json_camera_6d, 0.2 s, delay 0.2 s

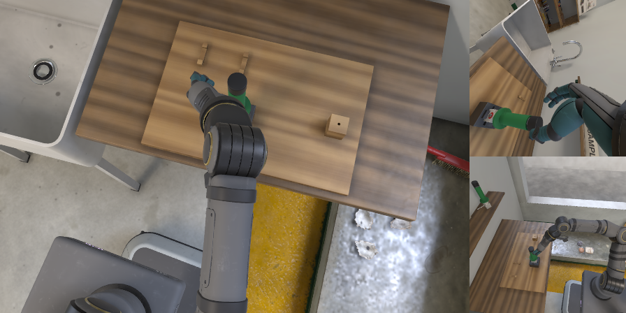R -23 -94 710, 33 -15 93, -73 -66 16, 52, tips 13 6 105, 20 72 106, 5 71 105. Base. Camera 961, 0 -23 -97
{"arm": {"position": [-0.023, -0.094, 0.710], "rotation": [-0.595, 0.734, 0.327, -0.732, -0.663, 0.157], "gripper": 0.052, "thumb": [0.013, 0.006, 0.105], "index": [0.020, 0.072, 0.106], "middle": [0.005, 0.071, 0.105]}, "base": [0.000, 0.000, 0.000]}

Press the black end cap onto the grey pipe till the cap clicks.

{"arm": {"position": [-0.041, -0.066, 0.697], "rotation": [-0.471, 0.663, 0.581, -0.737, -0.658, 0.154], "gripper": 0.053, "thumb": [0.013, 0.007, 0.105], "index": [0.020, 0.072, 0.106], "middle": [0.005, 0.072, 0.105]}, "base": [0.000, 0.000, 0.000]}
